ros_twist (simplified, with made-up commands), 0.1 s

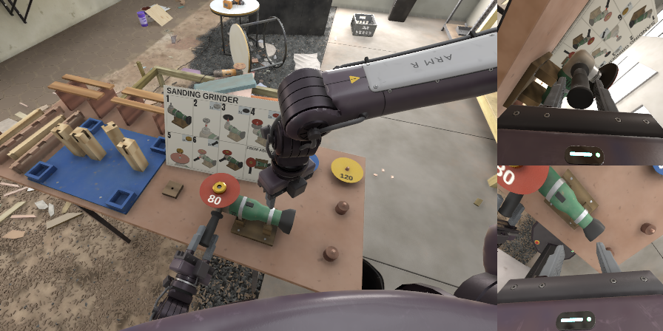R 371 -132 249, 0 -1 -100, 37 -93 1, 52. L 371 67 85, 89 -47 0, 28 53 80, 46. Base. Camera 127 -12 723, 59 -10 -80, -16 -99 0

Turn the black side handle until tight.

right_twist: {linear: {x: 0.000, y: 0.000, z: 0.000}, angular: {x: 0.00, y: 0.00, z: 0.00}}
right_gripper: {position: 0.052}
left_twist: {linear: {x: 0.000, y: 0.000, z: 0.000}, angular: {x: 0.00, y: 0.00, z: 0.00}}
left_gripper: {position: 0.026}
cmd_vel: {linear: {x: 0.000, y: 0.000}, angular: {z: 0.00}}
